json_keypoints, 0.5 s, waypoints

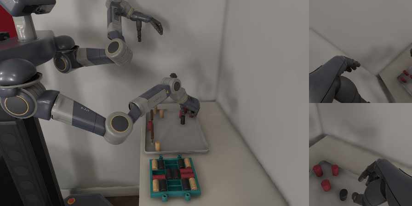R 664 91 946, -5 39 -92, 100 3 -5, 16, tips 15 25 125, 15 69 126, 6 43 74, -10 40 66, -21 39 60. L 490 304 1287, 31 8 -95, -95 12 -30, 96, tips 15 12 123, 21 -106 124, 4 -106 125, -13 -107 122, -28 -104 102. Base. Camera 464 -827 1471, 3 89 -45, 100 -5 -2
{"right": {"points": [670.6, 44.6, 1056.7, 645.8, 90.5, 947.1, 682.1, 91.5, 945.3], "thumb": [14.8, 24.9, 124.7], "index": [14.8, 69.2, 125.9], "middle": [6.4, 43.4, 74.0], "ring": [-10.1, 40.0, 65.7], "little": [-21.2, 38.9, 59.7]}, "left": {"points": [452.3, 294.2, 1400.9, 434.7, 311.6, 1269.9, 544.4, 297.1, 1304.6], "thumb": [15.1, 12.0, 123.1], "index": [21.1, -105.7, 124.2], "middle": [4.0, -106.2, 125.3], "ring": [-12.5, -106.9, 121.5], "little": [-28.1, -104.4, 102.2]}, "base": [0.0, 0.0, 0.000]}

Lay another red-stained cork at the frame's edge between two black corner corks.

{"right": {"points": [703.7, 103.5, 1014.5, 684.4, 183.7, 925.4, 720.9, 183.9, 925.2], "thumb": [14.9, 24.7, 124.7], "index": [14.6, 68.9, 125.9], "middle": [6.3, 43.6, 74.1], "ring": [-10.2, 39.9, 65.0], "little": [-20.9, 38.8, 59.7]}, "left": {"points": [452.2, 294.8, 1401.0, 434.6, 312.1, 1270.0, 544.4, 297.7, 1304.7]}, "base": [-0.1, 0.1, 0.001]}
